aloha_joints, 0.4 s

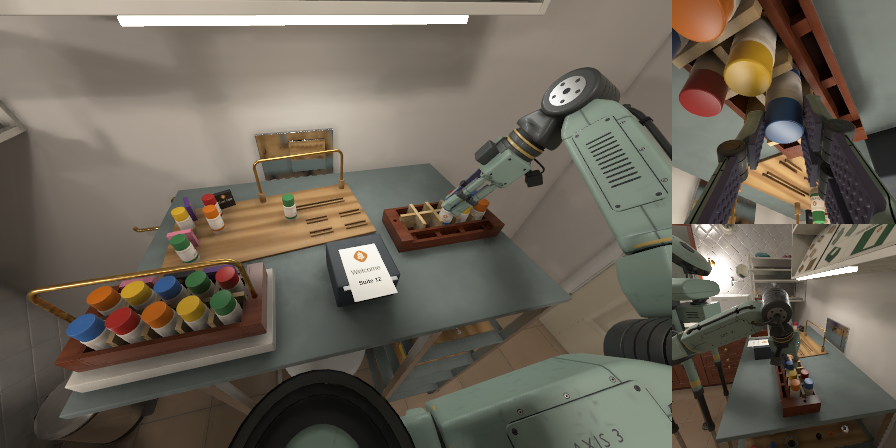R joints 92 101 -69 80 122 -103 -65, 618 -343 101, 19 39 -90, -90 44 0, 28. Torso joints 618. Base. Head -8 43. Camera 238 -11 420, 72 -10 -68, -13 -99 0
[1.602, 1.758, -1.207, 1.390, 2.135, -1.791, -1.139, 0.23, 0.618, 0.000, 0.000, 0.000, -0.134, 0.752]

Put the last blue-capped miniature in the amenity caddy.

[1.614, 1.749, -1.227, 1.412, 2.133, -1.767, -1.144, 0.20, 0.616, 0.000, 0.000, 0.000, -0.134, 0.752]
